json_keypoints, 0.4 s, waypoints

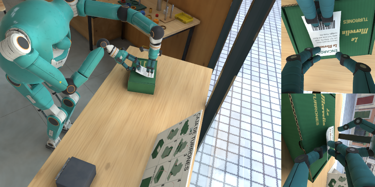R 566 108 108, 87 13 -48, 47 13 87, 0, tips 0 -10 145, 12 6 147, -12 6 147. L 645 131 116, 0 0 -100, -5 100 0, 36, tips 0 27 146, 12 -26 147, -12 -26 147. Base. Camera 847 -929 959, -16 69 -70, 94 32 10
{"right": {"points": [461.8, 92.1, 166.4, 560.9, 106.8, 99.6, 570.2, 109.3, 117.1], "thumb": [0.0, -9.6, 145.3], "index": [11.5, 6.1, 147.0], "middle": [-11.5, 5.9, 146.7]}, "left": {"points": [645.2, 130.1, 235.8, 644.0, 158.4, 115.9, 646.7, 102.9, 115.6], "thumb": [0.0, 26.8, 145.5], "index": [11.5, -25.9, 146.8], "middle": [-11.5, -25.9, 146.8]}, "base": [0.0, 0.0, 0.000]}

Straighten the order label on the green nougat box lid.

{"right": {"points": [461.3, 92.0, 167.0, 560.3, 106.7, 100.0, 569.9, 109.3, 117.9], "thumb": [0.0, -8.3, 144.4], "index": [11.5, 4.3, 146.6], "middle": [-11.5, 4.3, 146.8]}, "left": {"points": [644.6, 128.3, 235.0, 643.6, 156.1, 114.9, 646.7, 100.3, 115.0], "thumb": [0.0, 27.1, 146.1], "index": [11.5, -26.0, 146.1], "middle": [-11.5, -26.1, 146.1]}, "base": [0.3, 0.1, 0.000]}
